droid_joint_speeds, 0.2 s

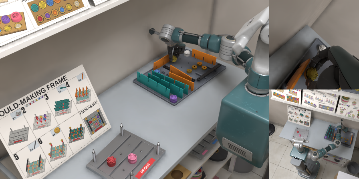R joints 77 41 -78 52 43 -90 96, 670 -440 45, 0 -1 -100, 10 -100 1, 27, tips 16 26 124, 24 67 125, 6 67 125, -10 42 57, -22 41 52. Torso joints 674. Base. Camera -220 868 1034, 53 -59 -61, -75 -66 -1

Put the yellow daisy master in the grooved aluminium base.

[0.10, 0.03, 0.03, 0.06, 0.00, -0.11, -0.06, 0.88, 0.000, 0.000, 0.000, 0.000, 0.000, 0.000, 0.000, 0.000, 0.000, 0.000, 0.000, 0.000, -0.002, 0.006, -0.006, 0.000, 0.000, 0.000, 0.00]
